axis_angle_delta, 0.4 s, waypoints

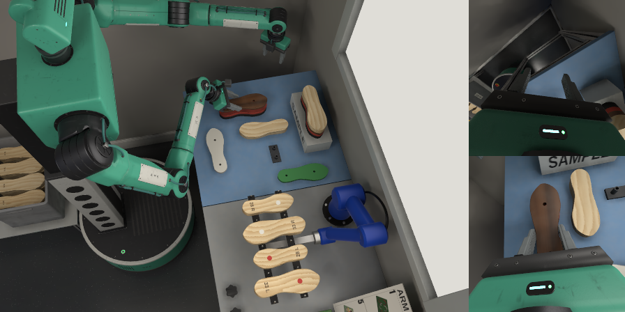R 552 109 73, 69 -1 -72, -1 -100 1, 48. L 744 275 101, 0 -1 -100, 70 -71 1, 66. Camera 345 -787 1547, 9 41 -91, 98 -22 0

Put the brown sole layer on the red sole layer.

right position: 0.0 0.0 -0.8; gripper: 3.8
left position: 0.0 -0.1 0.0; rotation: 0.42 -0.68 -0.60 0.5
